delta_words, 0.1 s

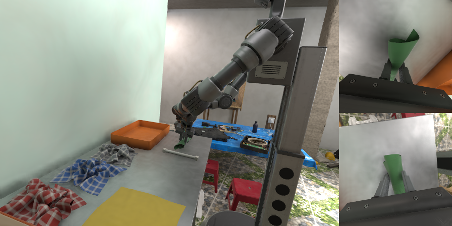R 155 427 1213, 36 93 2, 88 -34 -32, 33. L 119 425 1095, -5 93 35, -92 -17 34, 20. Base. Camera 452, 2 21 98, 100 -8 0

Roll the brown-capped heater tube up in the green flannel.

R right 0 L right 0 close 3 B500500500
